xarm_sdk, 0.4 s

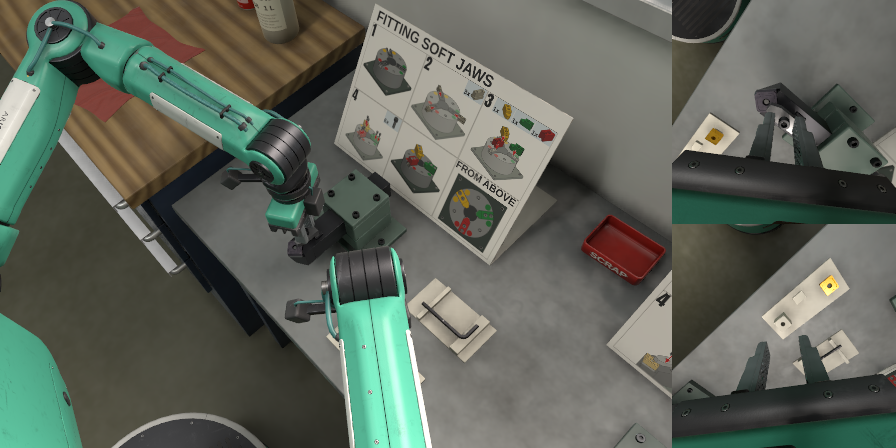R 576 -92 164, -1 0 -100, 28 96 0, 34. L 574 167 123, -1 0 -100, 71 70 -1, 21. Base. Camera 485 -362 944, 14 52 -84, 88 -46 -13
right.set_servo_cartesian([575.5, -91.8, 164.2, 179.9, -0.5, 163.9])
right.set_gripper_position(264)
left.set_servo_cartesian([574.5, 166.8, 122.6, -179.5, -0.2, 134.7])
left.set_gripper_position(164)
base.move(0.0, 0.0, 0.0)

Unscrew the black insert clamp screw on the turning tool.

right.set_servo_cartesian([575.4, -91.7, 164.3, 180.0, -0.5, 163.9])
left.set_servo_cartesian([574.6, 166.3, 122.8, -179.5, 0.3, 86.9])
base.move(0.2, 0.0, 0.0)
